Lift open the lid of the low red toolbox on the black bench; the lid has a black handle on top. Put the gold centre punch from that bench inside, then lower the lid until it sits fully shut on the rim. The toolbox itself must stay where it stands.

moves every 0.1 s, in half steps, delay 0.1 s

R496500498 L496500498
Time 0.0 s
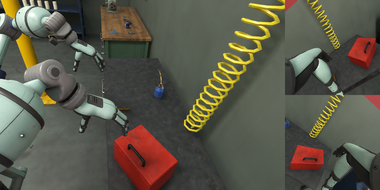C540 R482601331499600500598501518096t515488623i521606624m504606625r487607622e423571251 L453609419499600500402499482096t515512623i521394624m504394625r487393622e353582450

L496498501
L494498505500498500500
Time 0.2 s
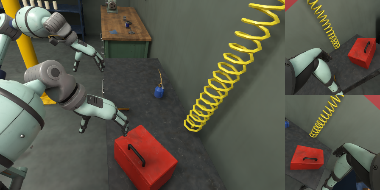C540 R482601331499600500598501518096t515488623i521606624m504606625r487607622e423571251 L453609419499600500402499482096t515512623i521394624m504394625r487393622e353582450

L491496511499496498500
L487496519497494497500
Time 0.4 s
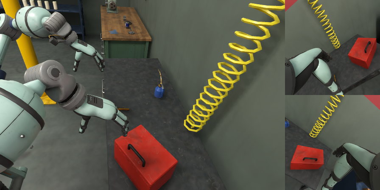C540 R482601331499600500598501518096t515488623i521606624m504606625r487607622e423571251 L452609420499600500402499481096t515512623i521394624m504394625r487393622e353582450

L484494527496492498500
L481494536496488498500e503500500
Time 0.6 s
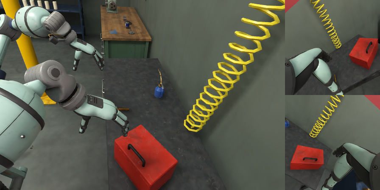C540 R482601331499600500598501518096t515488623i521606624m504606625r487607622e423571251 L451609422500600499402500479096t515512623i521394624m504394625r487393622e351583451

L479496542495486497500e496502501
L474496546492486497500e493506504
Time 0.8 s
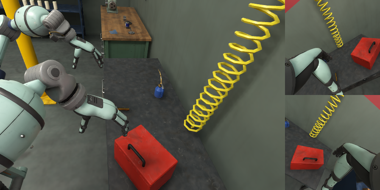C540 R482601331499600500598501518096t515488623i521606624m504606625r487607622e423571251 L450608426501600497403500474096t515512623i521394624m504394625r487393622e349584452

L471498552489484496500e491512508
L468500557489480496500e489514509
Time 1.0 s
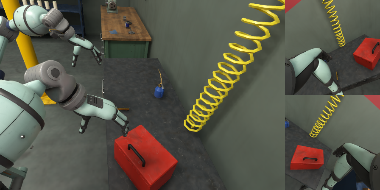C540 R482601331499600500598501518096t515488623i521606624m504606625r487607622e423571251 L447608431503600493405501469096t515512623i521394624m504394625r487393622e346586454

L465504560489480496500e488518511
L463508561486480496500e486522512
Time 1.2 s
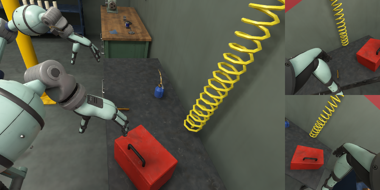C540 R482601331499600500598501518096t515488623i521606624m504606625r487607622e423571251 L444608438505599489408500462096t515512623i521394624m504394625r487393622e342589456

L463512561485480495500e485526513
L462518560483478496500e486530515
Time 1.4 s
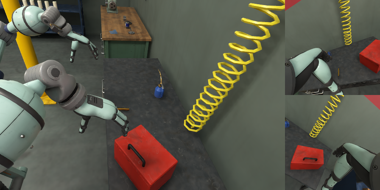C540 R482601331499600500598501518096t515488623i521606624m504606625r487607622e423571251 L441610444508598484411500455096t515512623i521394624m504394625r487393622e338593458

L462526557480478499500e489534515
L464534553479480497500e491536514
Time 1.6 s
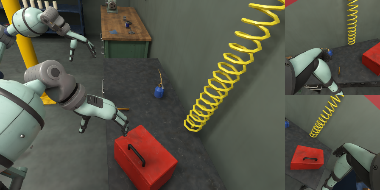C540 R482601331499600500598501518096t515488623i521606624m504606625r487607622e423571251 L438612450511597478415498448096t515512623i521394624m504394625r487393622e334599460

L467540547477482498500e492538512
L469544540476484500500e499546514
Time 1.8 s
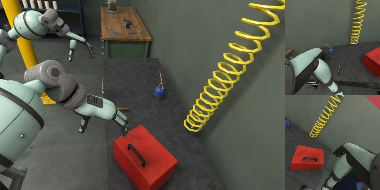C540 R482601331499600500598501518096t515488623i521606624m504606625r487607622e423571251 L435616455514595471419494442096t515512623i521394624m504394625r487393622e332606462

L474550531476486500500e505554514
L482556521474488501500e519566515
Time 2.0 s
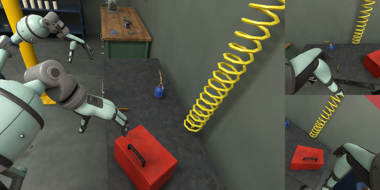C540 R482601331499600500598501518096t515488623i521606624m504606625r487607622e423571251 L433621459515592463422488439096t515512623i521394624m504394625r487393622e331614465

L491566511474492504500
L503512492479498492500
